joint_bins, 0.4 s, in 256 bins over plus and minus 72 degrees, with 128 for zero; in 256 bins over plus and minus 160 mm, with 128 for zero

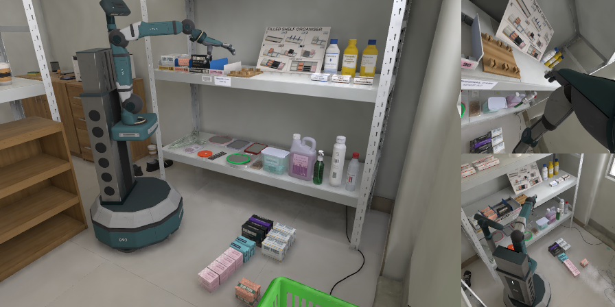R joints -8 -10 97 41 -7, 547 83 1048, 27 -4 -96, 94 24 25, 96, tips 15 -36 106, 21 130 107, 4 130 108. Torso joints 345. Base. Camera 683 -1653 1253, -4 92 -40, 100 4 -1

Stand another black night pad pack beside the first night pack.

142 128 160 93 137 255 128 128 128 128 128 128 128 128 128 128 128 128 128
